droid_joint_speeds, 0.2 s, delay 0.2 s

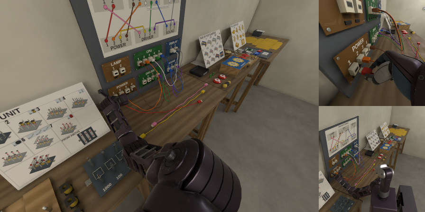R joints 35 11 25 72 -42 -65 100, 580 -495 966, 65 -26 -72, -36 -93 2, 7, tips 15 26 104, 13 54 105, 6 38 53, -9 36 47, -18 35 42. Torso joints 752. Base. Head -63 43. Camera 89 -76 1478, 34 -65 -68, -89 -46 0

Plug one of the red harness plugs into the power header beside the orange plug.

[0.05, 0.04, -0.07, -0.11, -0.07, 0.02, -0.02, 1.00, 0.000, 0.000, 0.000, 0.000, 0.000, 0.000, 0.000, 0.000, 0.000, 0.000, 0.000, 0.000, 0.000, 0.000, 0.000, 0.000, 0.000, 0.000, 0.00, 0.00, 0.00]
